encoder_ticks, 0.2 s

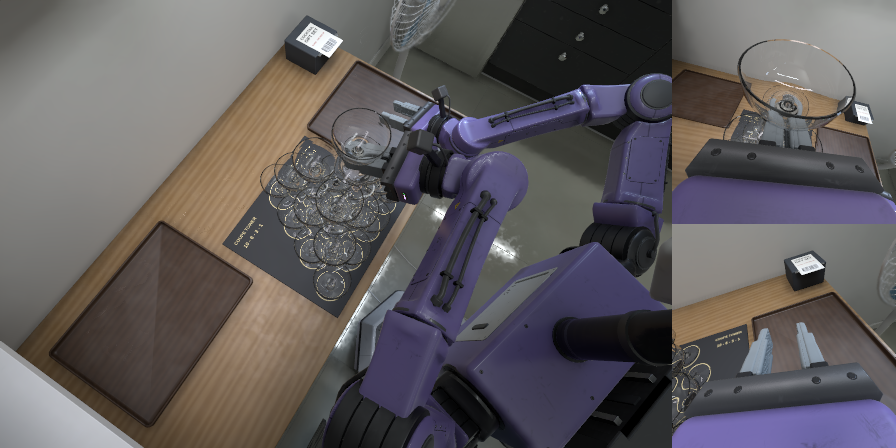R joints 122 53 53 122 13 57 79, 611 -169 148, 89 13 -43, 15 -99 0, 36. L joints 156 22 68 111 49 111 64, 487 95 392, 82 38 -42, 42 -91 0, 10. Torso joints 699. Base. Camera 301 323 910, 21 -24 -95, -63 -77 6
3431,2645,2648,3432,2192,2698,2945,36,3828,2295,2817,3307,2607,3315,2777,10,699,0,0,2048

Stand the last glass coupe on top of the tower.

3431,2645,2648,3432,2192,2698,2945,36,3808,2302,2804,3325,2588,3302,2804,0,699,0,0,2048
